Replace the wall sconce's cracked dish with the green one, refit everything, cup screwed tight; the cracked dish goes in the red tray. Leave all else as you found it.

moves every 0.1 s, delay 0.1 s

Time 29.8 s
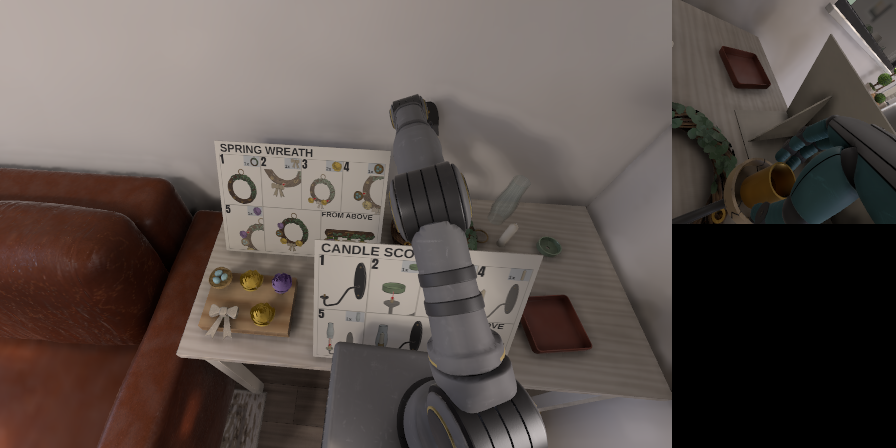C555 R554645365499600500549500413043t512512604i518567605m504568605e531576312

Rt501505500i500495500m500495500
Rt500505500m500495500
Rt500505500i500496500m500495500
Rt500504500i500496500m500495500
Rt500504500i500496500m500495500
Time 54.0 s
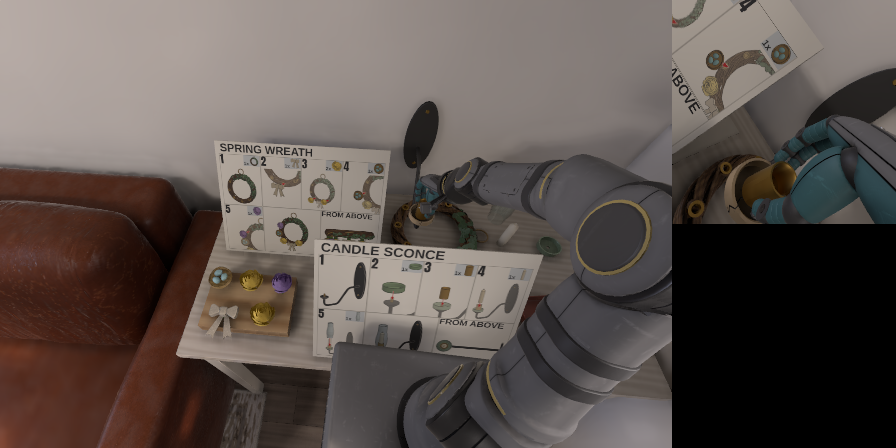C555 R553645366499600499486501599037t513515604i518565605m503564605e561549279

R501498501501524500500
R501499501500522500500
R501499500500522500500e468499502
R501499501500522499500
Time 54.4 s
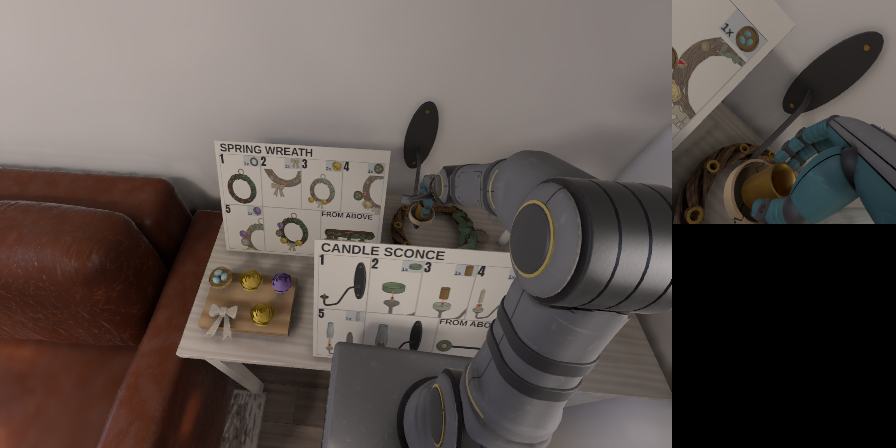C555 R553645366499600500517500599037t513515604i518565605m503564605e547547280

R501499501500527499500e471503503
R501499501499536499500
R502499501500545499500
R502499501500554499500
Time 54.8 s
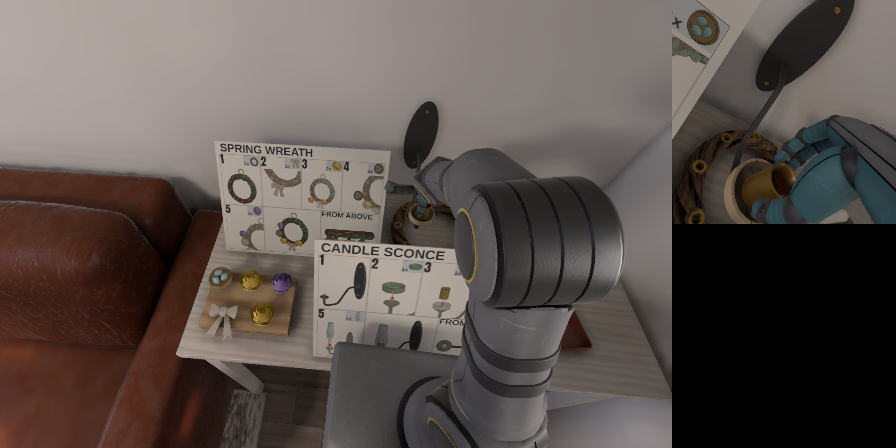C555 R553644366499600499559501581037t513515604i518565605m503564605e533549282

R502499501500562499500
R501500500500568499500
R501501499499570500500
R500502499499570500500
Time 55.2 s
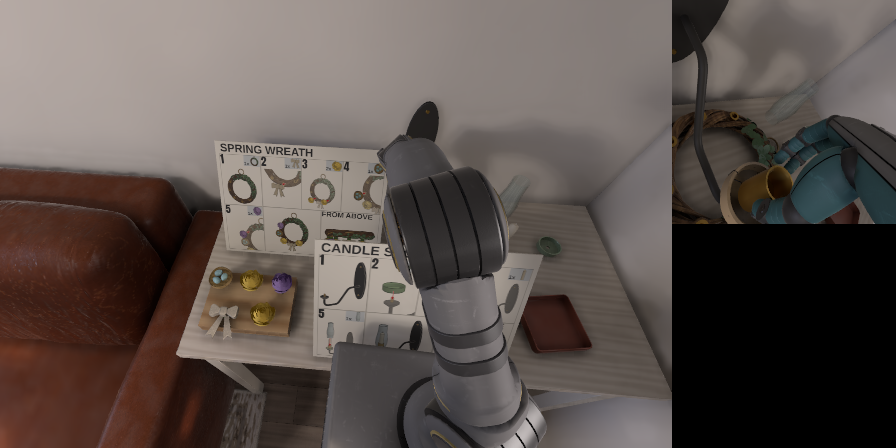C555 R554644366500600501597500523037t513515604i518565605m503564605e524555288

R500502498499570501500
R499502498499571501500
R499502498499571501500m500499500
R499502499498555502500t500505500i500495500m500495500
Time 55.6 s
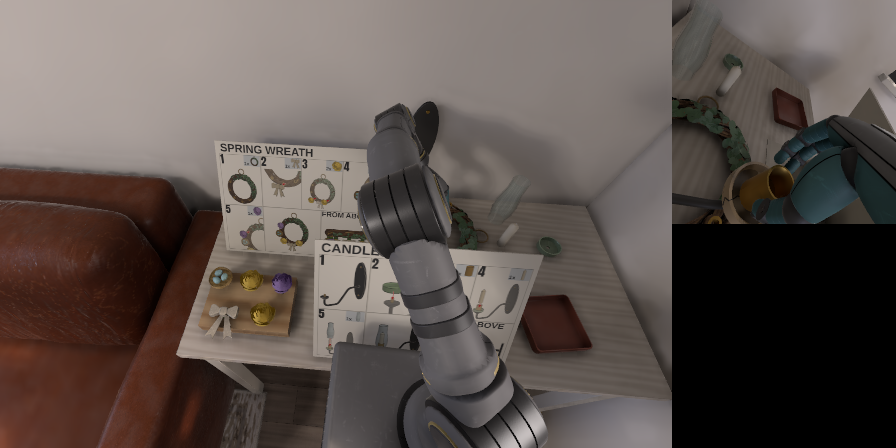C555 R554644366501600501578500438037t513515604i518565605m503564605e521570304

R500502499498530502500
R500501499499510502500i500495500m500495500
Rt500504500i500495500m500495500
Rt500499500i500495500m500495500
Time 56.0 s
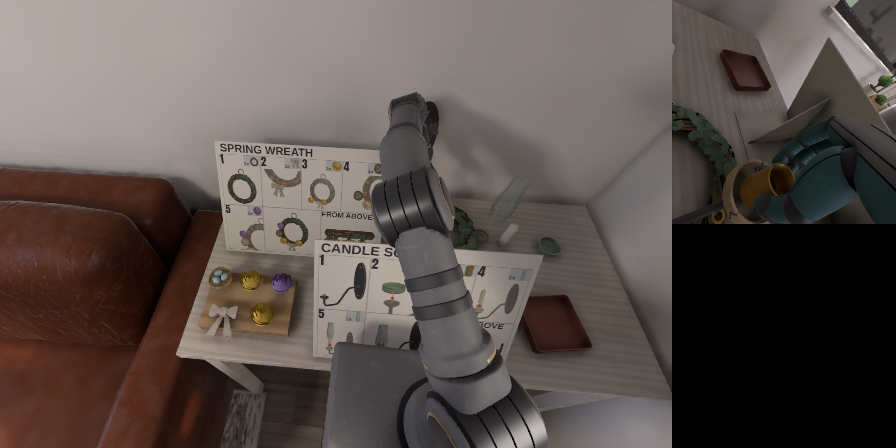C555 R553644366500600500550500413027t513519605i518559605m503558605e526578312

Ri500495500m500495500
Rt500505499i500498499m500499499
Rt500513497i499495498m500498498
Rt501519495i499492497m500496498
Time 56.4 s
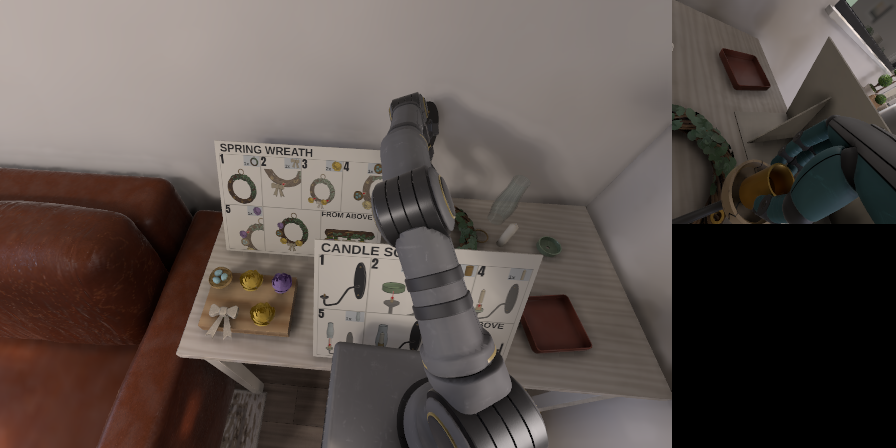C555 R553644365500600500550500413025t513518604i518557605m503556605e526578312

Ri499490497
R501500499500485500500t500513497i500492498
R501500500500461500500t500510498i500493499m501496499
R501499500500440500500t500511498
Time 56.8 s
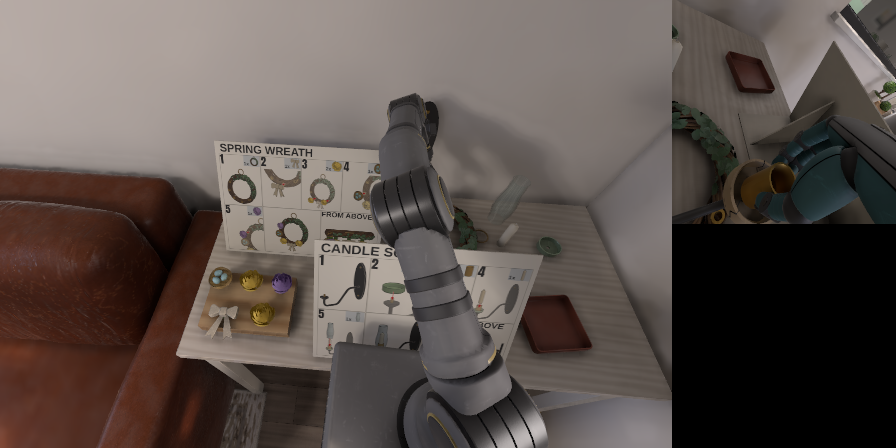C555 R554644365500600500559500419023t513520604i518557605m503556605e525578311

R501499500500431500500t500514497i500492498
R501499501500429500500t500516496i500491497m500495498
R500500501500429500500
R500500501500430500500
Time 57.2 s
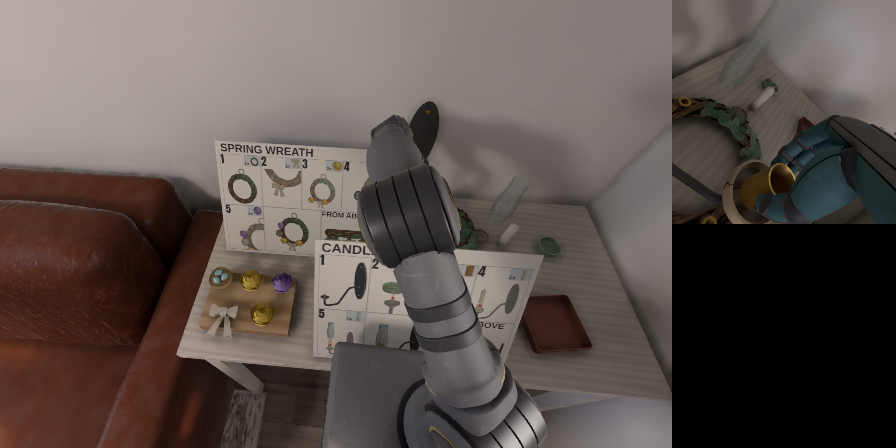C555 R554644366500600500600500491023t513520604i518556605m504556605e520564298

R500500500501430500500
R500500500501434500500
R500500500500440501500
R500500500500447501500
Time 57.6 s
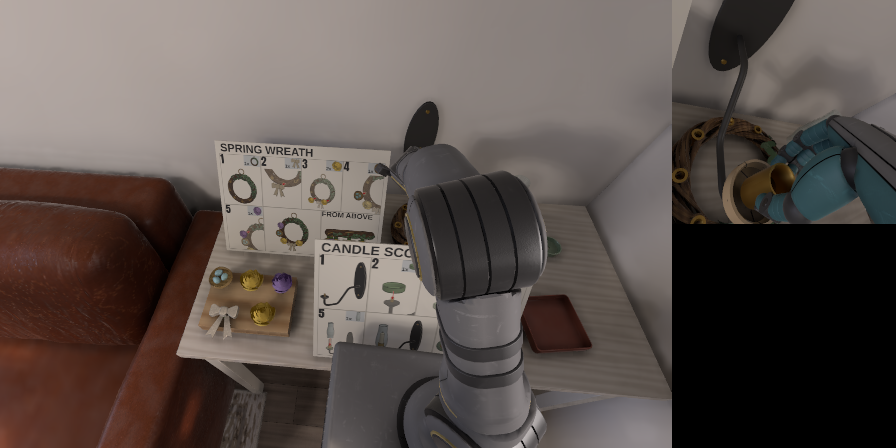C555 R553644366500600500571500570023t513520604i518556605m503556605e528552284

R500500500500457501500
R501500500501467500500
R501500500501474500500
R501500500501477500500
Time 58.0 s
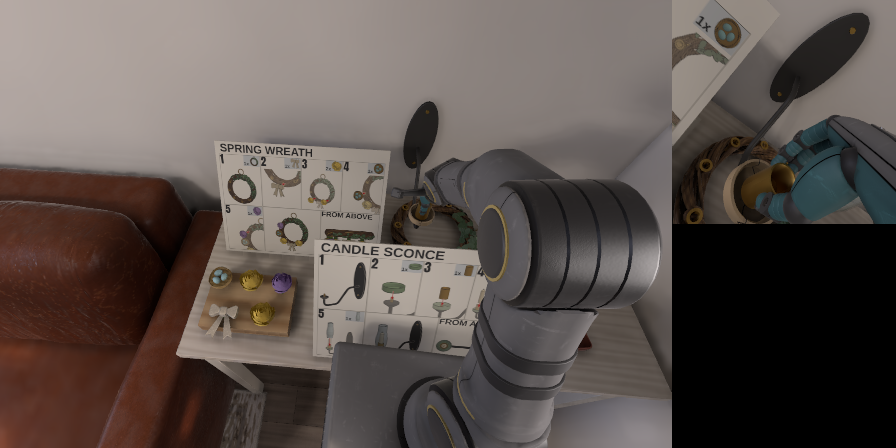C555 R553644366500600500523500597023t513520604i518556605m503556605e543547280

R501500501500478501500e531501499
R501500501500478501500
R501501501500474501500
R501501500500469501500e545509500
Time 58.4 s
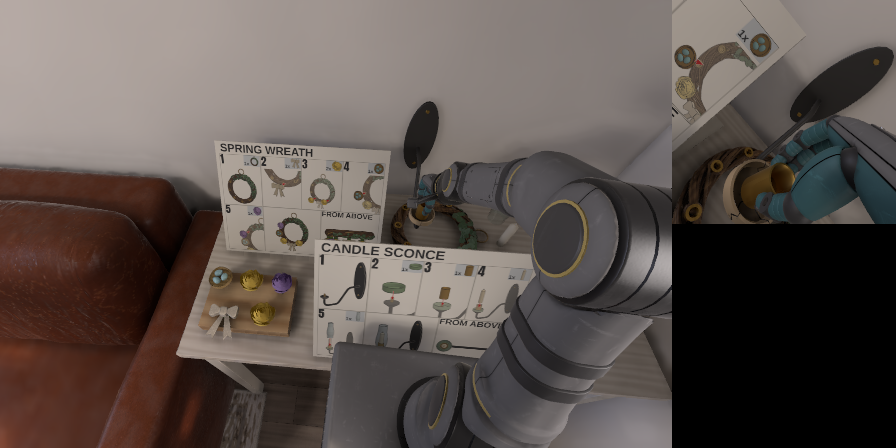C555 R553644366500600499498501600023t513520604i518556605m503556605e552548279

R500500501500465501500
R500500501500461501500
R500499501500451501500
R500499501500440502500
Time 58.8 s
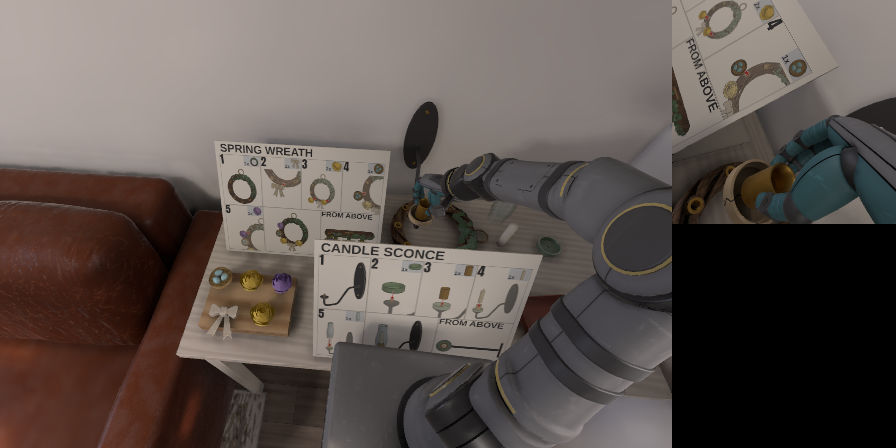C555 R552644366501600499454501589023t513520604i518556605m503556605e567552280

R500499501500433502500
R501500500500431501500
R500500500500430501500
R501500500500430501500
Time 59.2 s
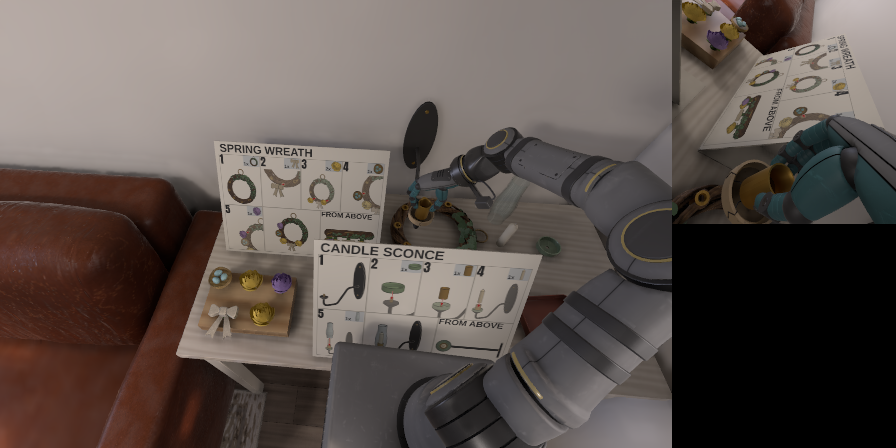C555 R552644365500600500403500525023t514520604i518556605m503556605e583566288

R501499500499430500500
R501498500499432500500t501517495i499492498m500496499
R500498499499452499500
R500499499499476499500
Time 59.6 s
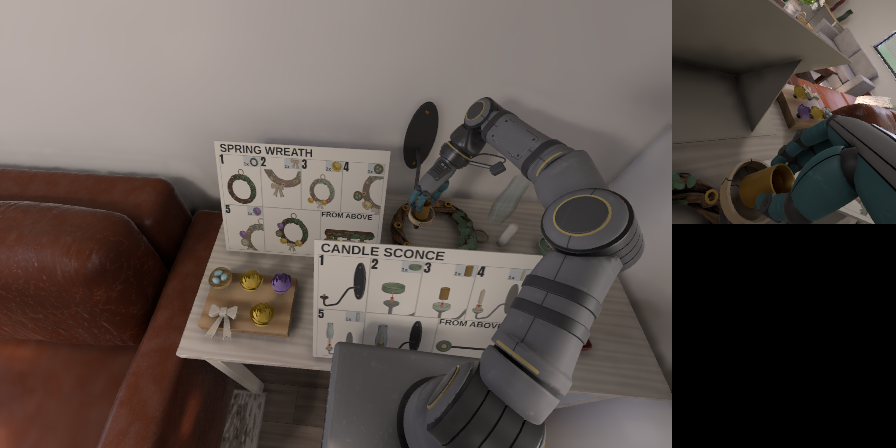C555 R553644365499600501419500442023t513521604i518556605m503557605e580581304

hold
hold
Rt502510498i499494499
R500498500
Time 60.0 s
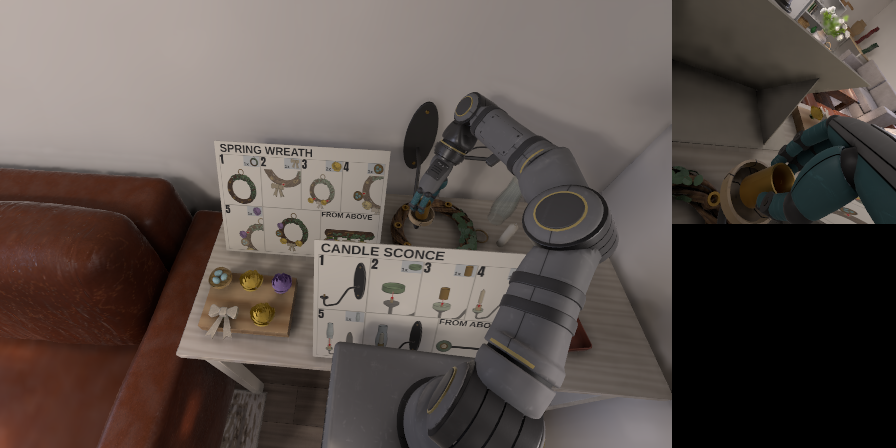C555 R553644365500600500426500433023t513521604i518557605m503557605e577584308

R502489499500502500500
R505479498500505500500t500511497i500493498m501496498
R516479494500508500500
R528489490500511500500
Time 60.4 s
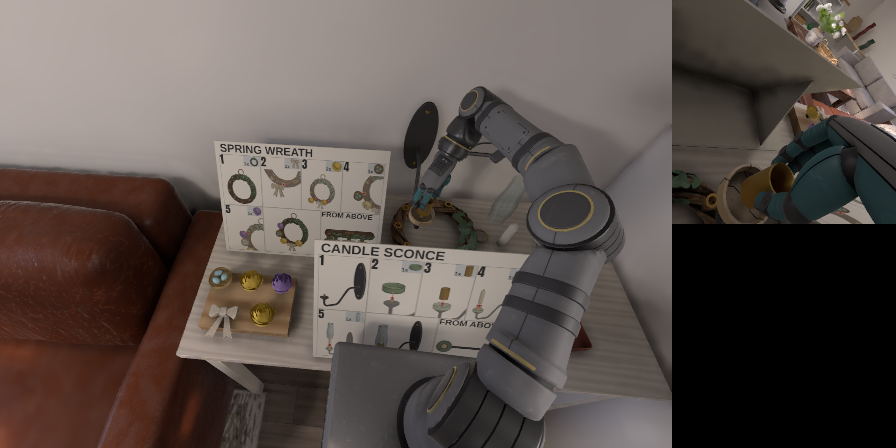C555 R555638364500600500423500436024t513520604i518557605m504557605e578581306

R542502485500512500500t500513497i500493498
R550512482500512500500t501514497i499492498m500495499
R554520480500511500500t501516496i499491497m500494498
R554525480500510500500
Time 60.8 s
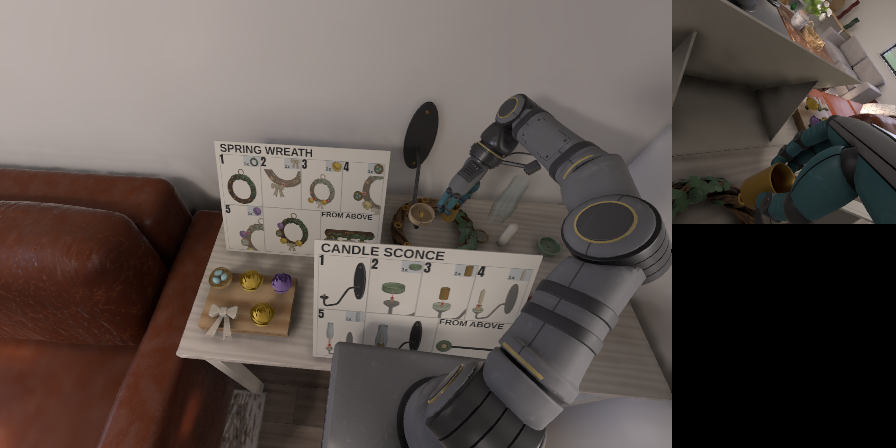C555 R569640359500600500415500448023t513521604i518557605m504557605e584579300

R552529481500509500500
R551531482499509500500
R549534482499509500500
R547536483500509500500
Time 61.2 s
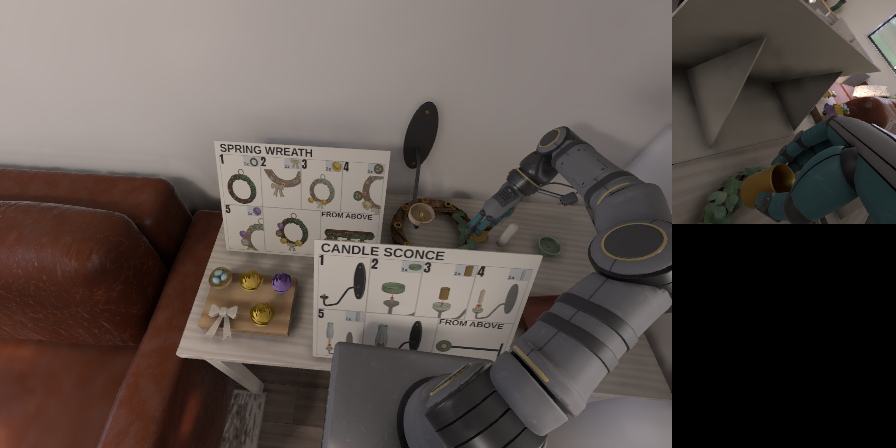C555 R591653352499600500408499460023t513521604i517557605m503557605e593584293

R544540484500509500500
R541543485500510499500
R534544488500510499500
R526544491500509499500
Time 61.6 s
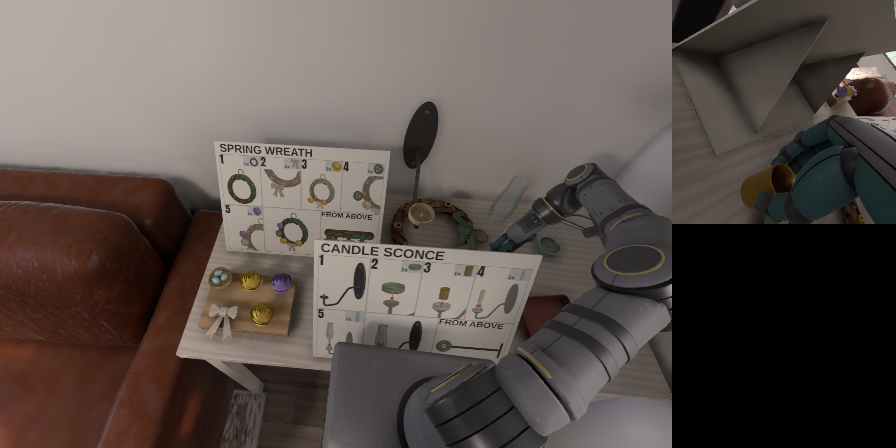C555 R605667346499600500405499470023t513521604i517557605m503557605e597592292

R516538494500507499500
R507529497500505499500
R502516499501503499500
hold
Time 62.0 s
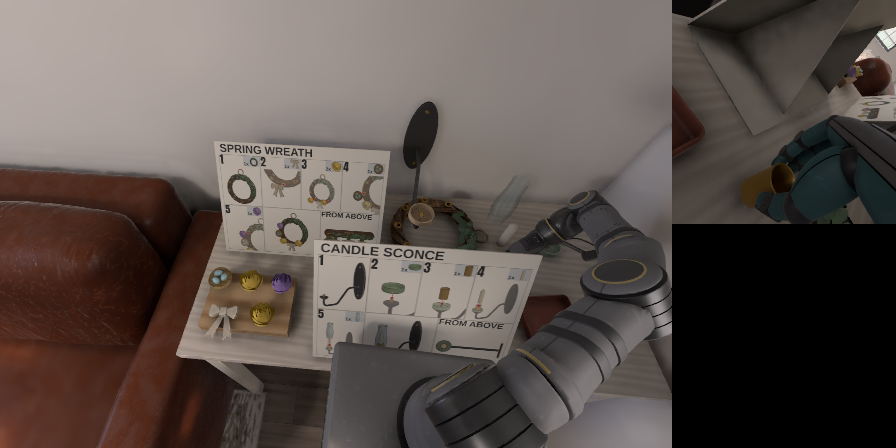C555 R610680344500600500402500478023t513521604i517557605m503557605e599601292

R500501500
hold
hold
R499502500501500501500
R499504500
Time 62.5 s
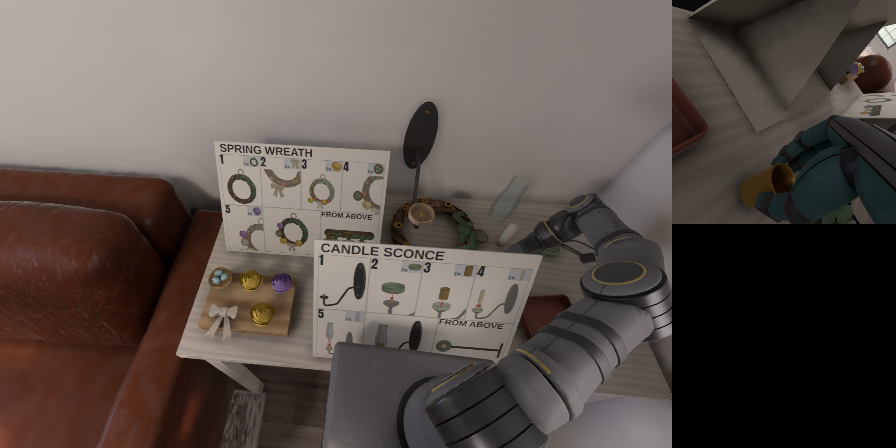C555 R610681344500600500402500479023t513521604i517557605m503557605e600602291

R499506500
R500506500501500500500t501512497i500493498m500495498
Rt500504499i500498499m500498499
Rt500499500i500501500m500501500
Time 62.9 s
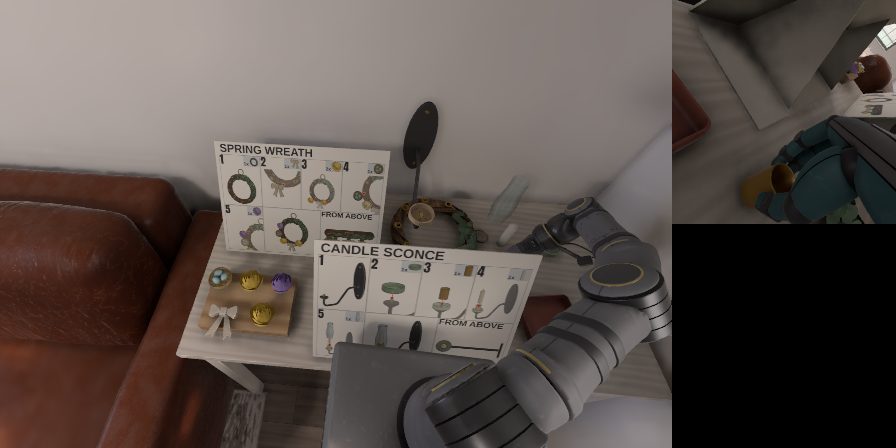C555 R610684344499600502402500479023t513521604i518557605m503557605e600603291

R500500500t500499500i500501500m500501500
Rt500498500i500502500m500502500
Rt500498500i500502500m500503500
Rt500495500i500505500m500506500
Rt500496500
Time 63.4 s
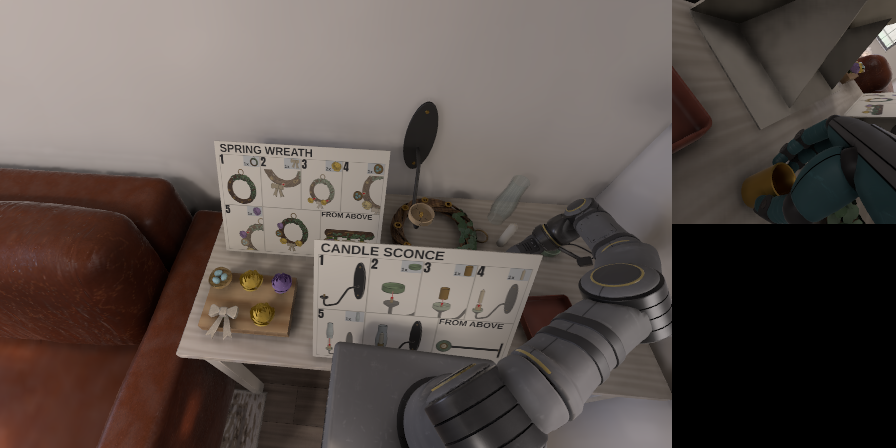C555 R610684344499600502402500479029t513518604i518560605m503560605e600603291

Rm500503500
Rt500499500
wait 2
R500486500t500497500i500504500m500503500
R499470501i500503500
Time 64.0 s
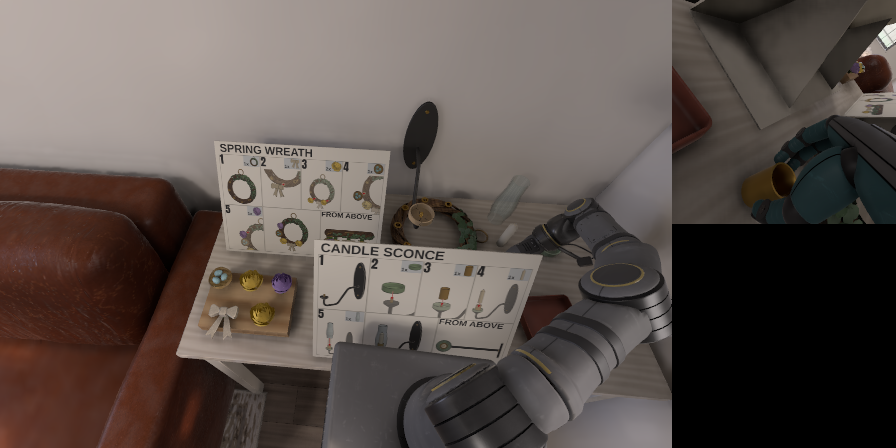C555 R610683344499600502402500479038t512514604i518564605m503565605e600603291

R493455502504500501500t500492500i500508500m500508500e504470484
R484450503507500502500t500488500i500512500m500512500
R472449505509500502500t500484500i500516500m500516500
R463452507509500502500i500512500
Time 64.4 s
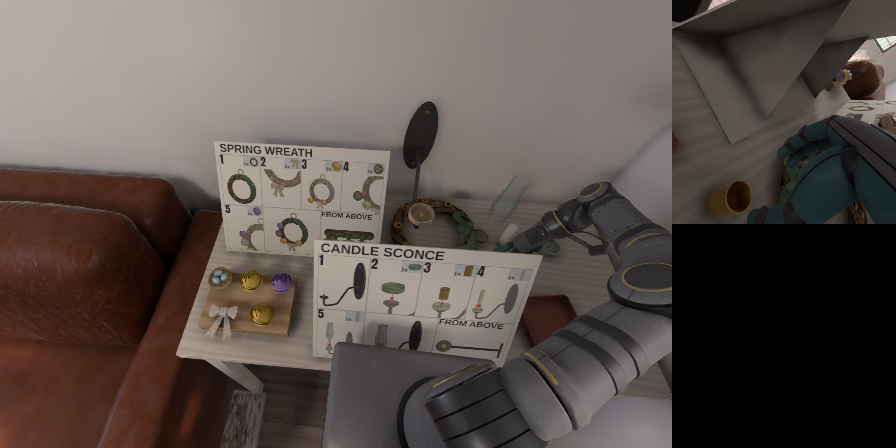C555 R607668345499600508402500479057t512505605i518575605m503575605e601594286

R455456510509500502500
R450460511508500503500
R446464512508499503500
R445468513508499503500
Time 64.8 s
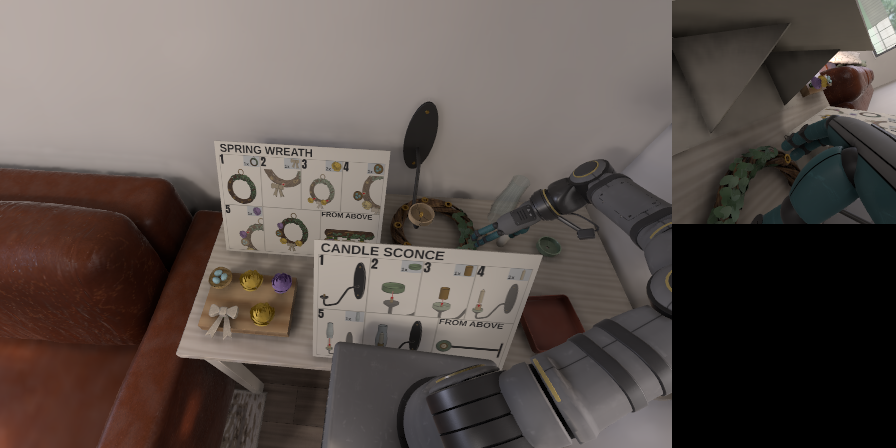C555 R587650350496598520402501479076t512495604i518584605m503584605e597576278

R443472515508499503500
R442476515509500503500
R442482516510500503500
R446488516511500503500
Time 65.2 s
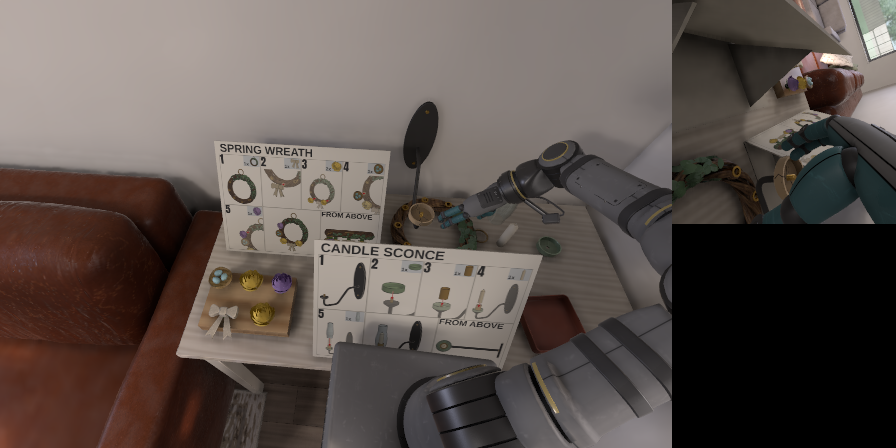C555 R569642355494595529402500478076t512495604i518584605m503584605e594570277

R458498514511500503500
R472506511510500503500
R487507507
R495504503
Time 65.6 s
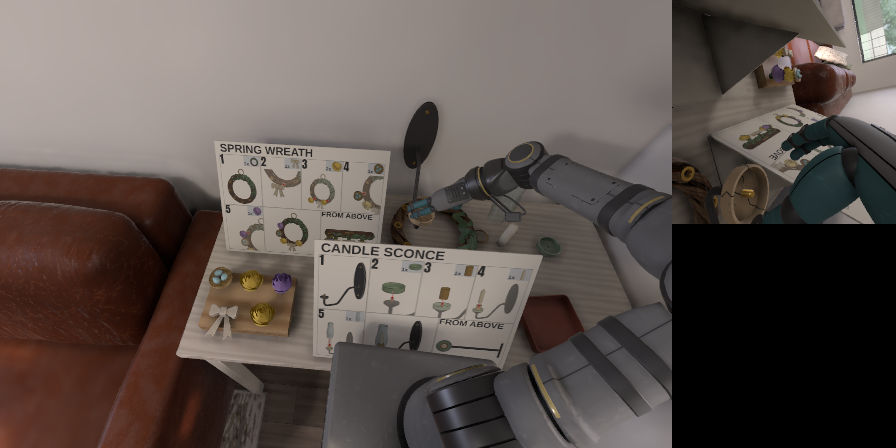C555 R554641360491591541402500478076t512495604i518584605m503584605e592568277

R499501501
hold
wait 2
R500507503501499500500
R500514506
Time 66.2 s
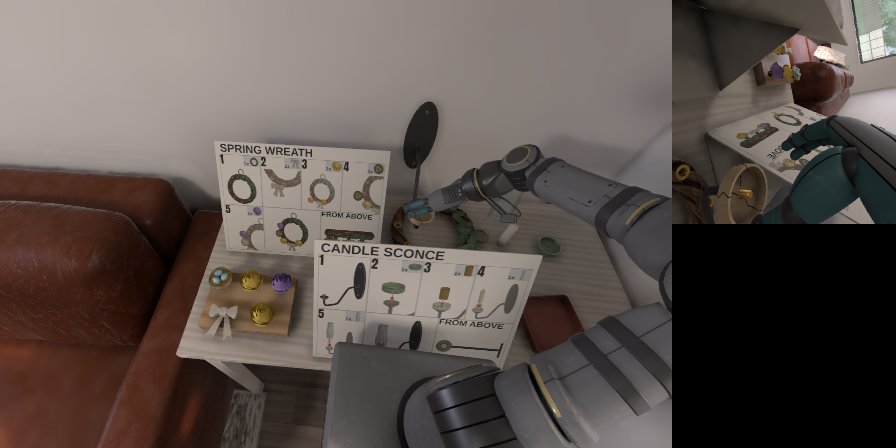C555 R554642360490590542402500478076t512495604i518584605m503584605e593569277

R499520509
R499521509
R498518509
R499514507
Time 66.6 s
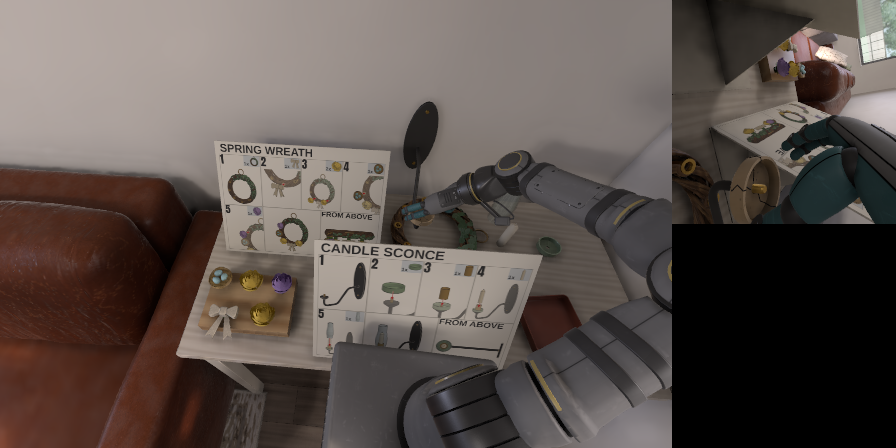C555 R553648363490590543403500477076t512495604i518584605m503584605e594573281

R499508504
hold
hold
Rt500503500i500496500m500497500
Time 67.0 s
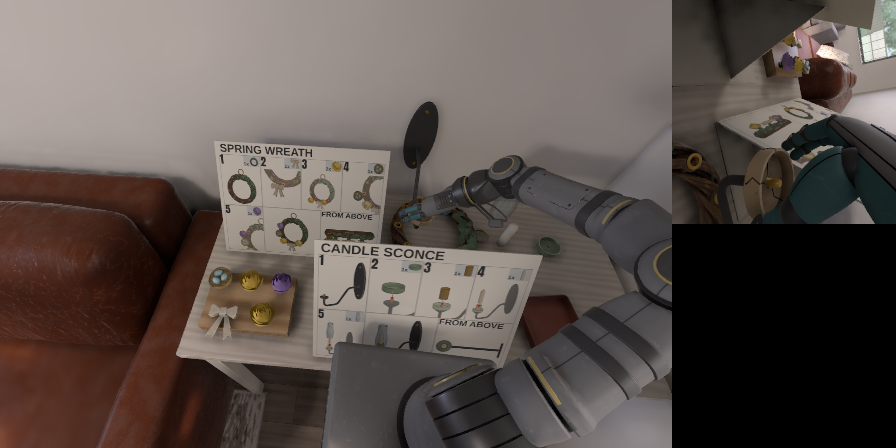C555 R553652365490590543403500477076t512495604i518584605m503584605e594576284

Rt500506500i500494500m500495500
Ri500494500m500495500
Rt500505500i500494500m500495500
Rt500505500i500494500m500495500
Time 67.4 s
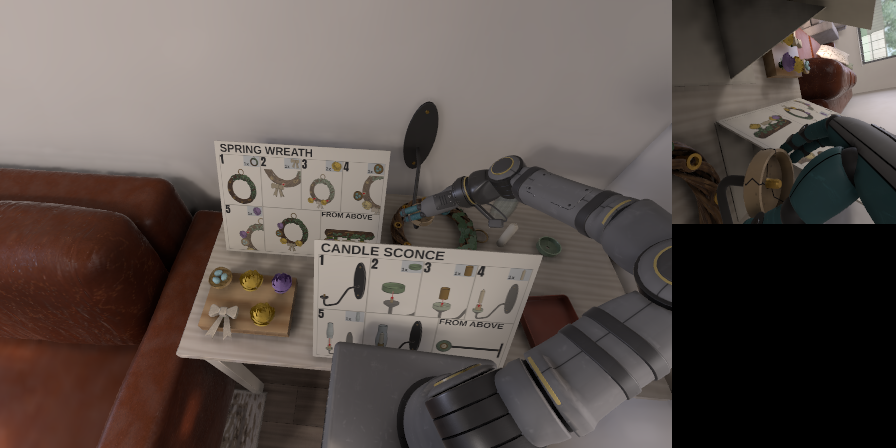C555 R553652365490590543403500477065t512500604i518578605m503579605e594576284

Rt500505500i500494500m500495500
Rt500505500i500494500m500495500
Rt501500500i500499500m500495500
Rm500495500
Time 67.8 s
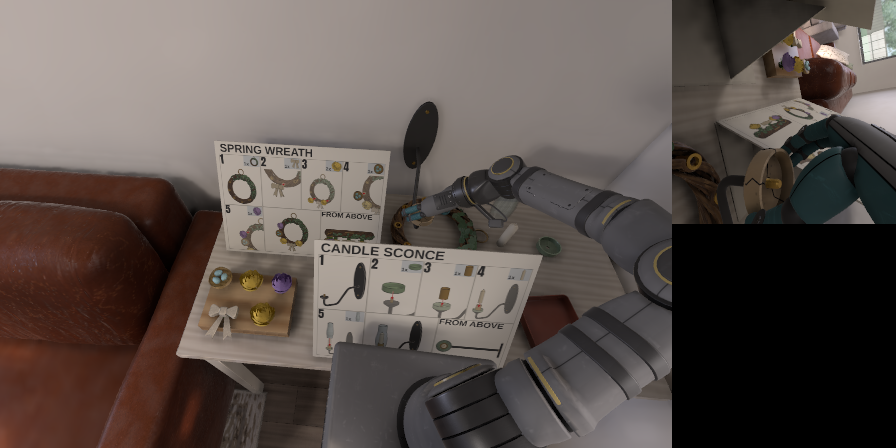C555 R553652365490590543403500477056t513504604i518572605m503573605e594576284

Rm500498500
Rt500506500i500497500m501500500
Rt500511500i500494500m500499500
Rt500514500i500492500m500498500
Rm500496499
Ri499491500m500495499
hold
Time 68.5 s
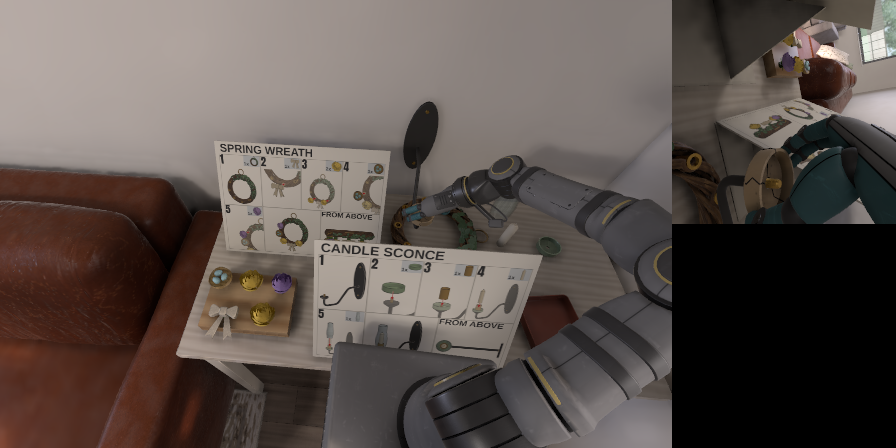C555 R553652365490590543403500477054t513505605i518572605m503572605e594576284

hold
R500486500500501500500
R501470500500503500500
R506455496500508500500
R514449491500513500500
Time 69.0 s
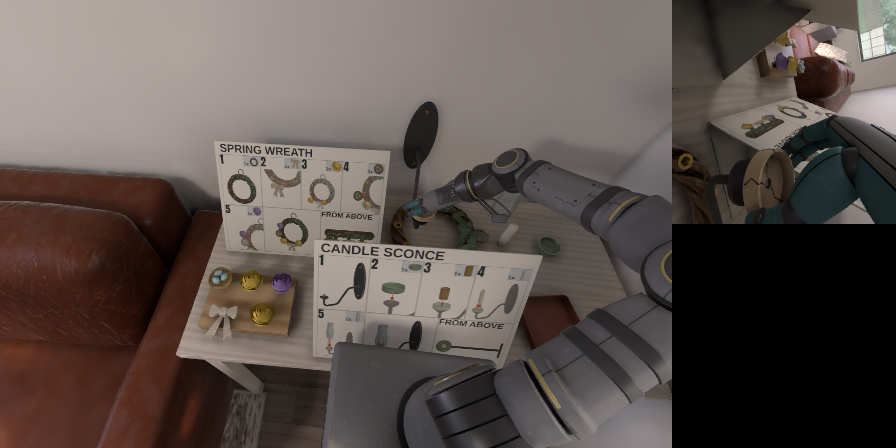C555 R553645365491590543402500480054t513505605i518571605m503571605e593573282

R525451482499517500500
R536458476499518500500
R544469470499518500500
R549479468499517500500
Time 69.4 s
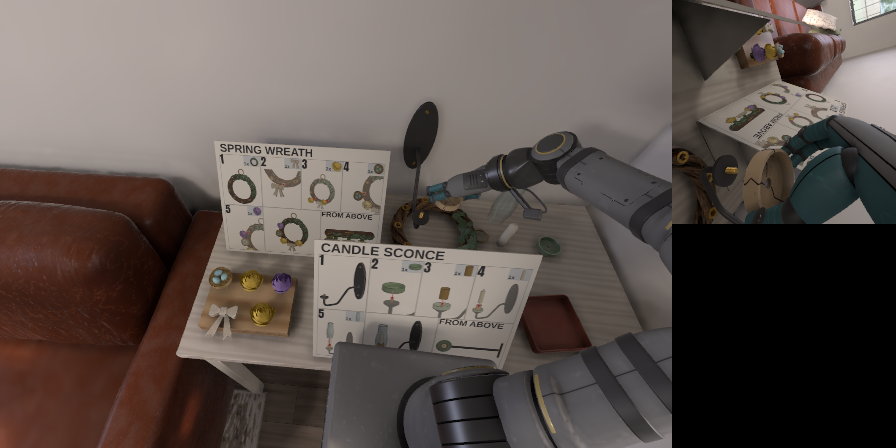C555 R563628358501590543400500501054t513505605i518571605m503571605e589562268

R552488466499516500500
R553496465499515500500
R554503464500514500500
R553509465500514500500
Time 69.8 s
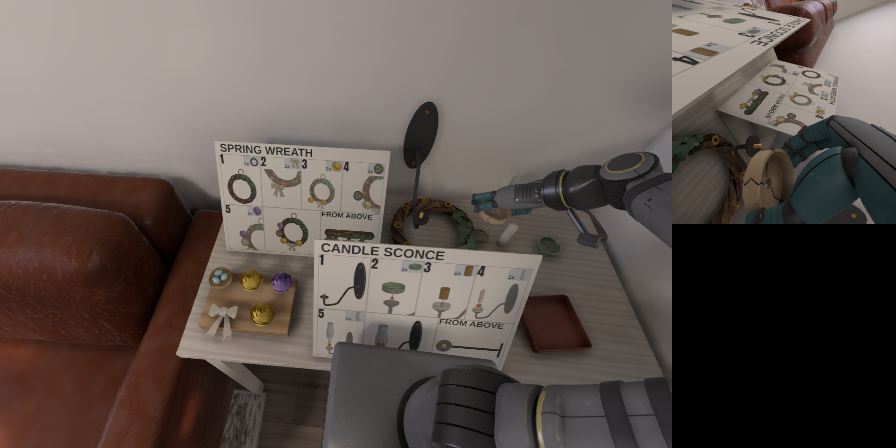C555 R583624345510590542402501521054t513505605i518571605m503571605e584557252

R552515466499514500500
R550520467499514500500t499512500
R549526468499513500500
R547531469499513500500
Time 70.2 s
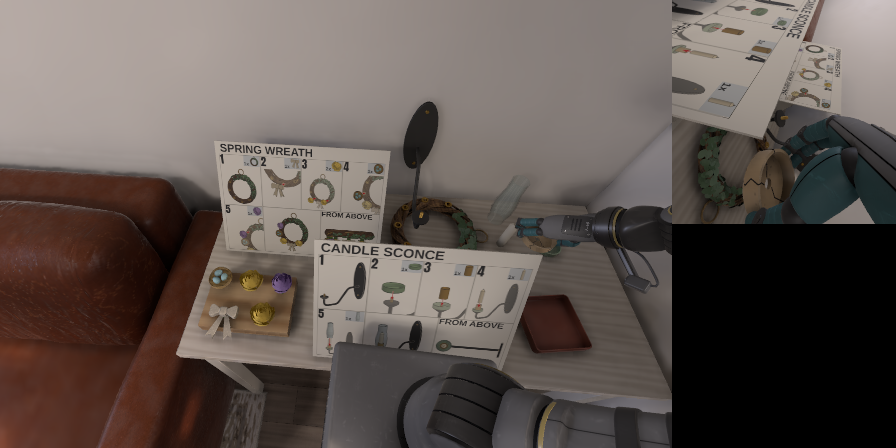C555 R602630332517590539408500538054t512505605i518571605m503571605e584559243

R544536471499513500500
R541541473499513500500
R536546476499513500500
R532551479499513500500
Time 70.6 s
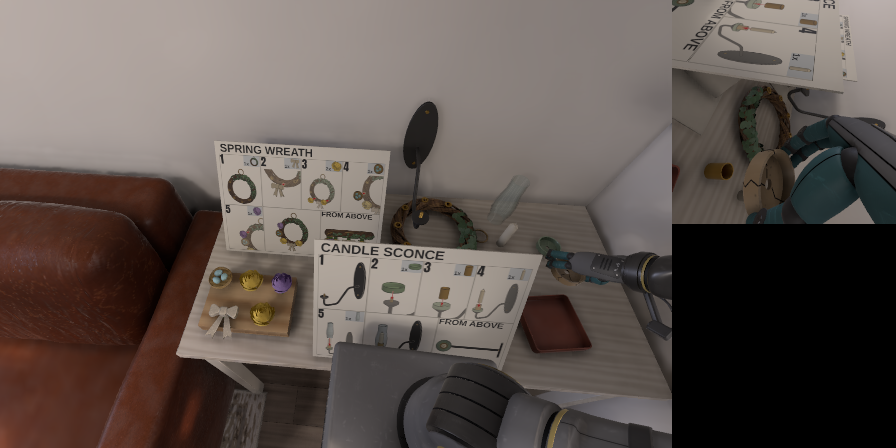C555 R620646320523591535416500555054t512505605i518571605m503571605e591567236

R526555483499513499500
R521557487499512499500
R515558491499511499500t501513500m500496500
R510556494500511500500
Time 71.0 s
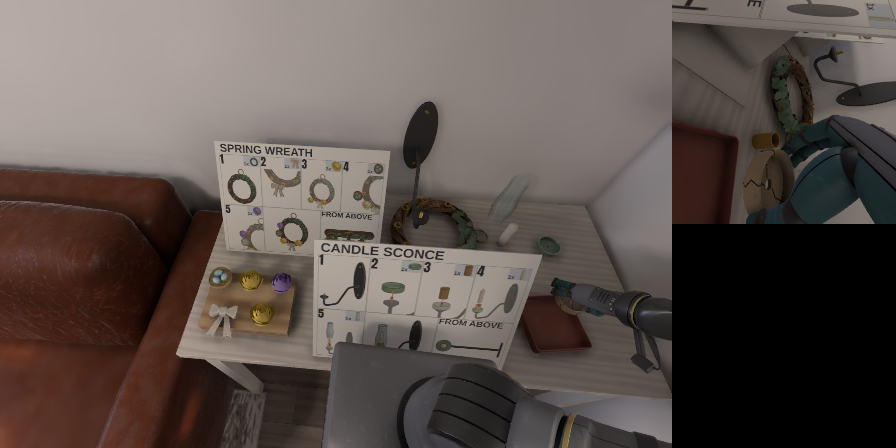C555 R629667314528591530426501567054t512505605i518571605m503571605e598578234

R505547497500509500500
R502534499500506500500
R500519500
hold
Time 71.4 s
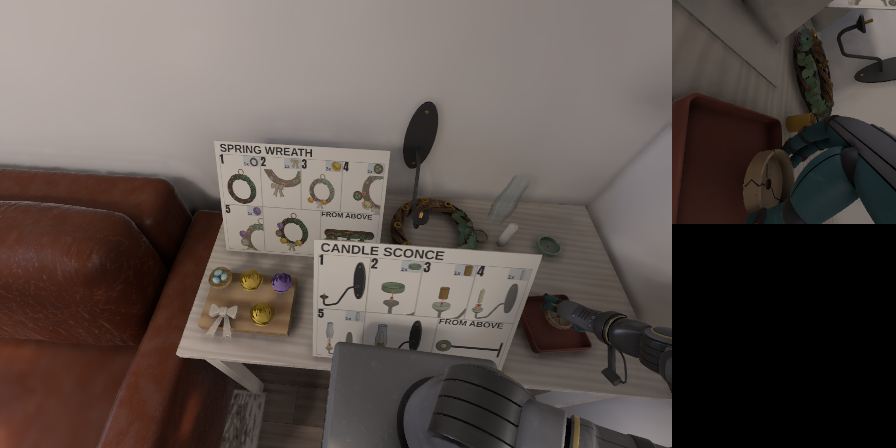C555 R630681313530591528432500573054t512505605i518571605m503571605e601586234

hold
hold
hold
R499507503
R498514505500501499500
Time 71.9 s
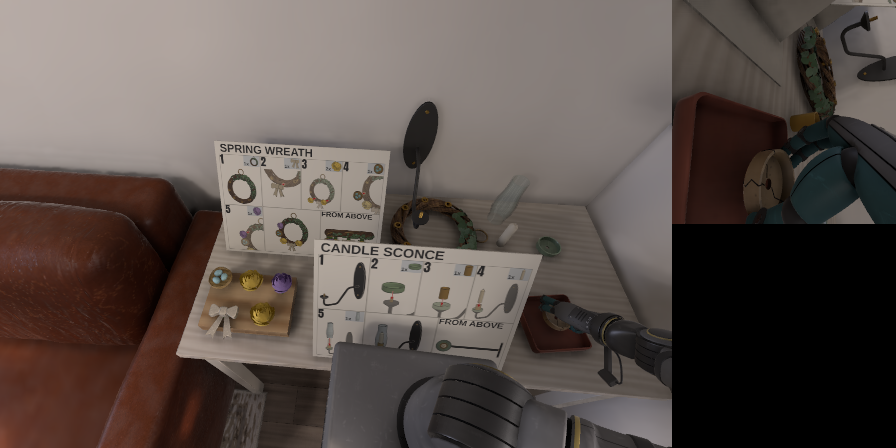C555 R630682313530591528432500573054t512505605i518571605m503571605e602587234

R498517505
R498515503t501510500i500494500m500497500
R499509501t500503500i500498500m500499500
Rt500499500i500501500m500501500
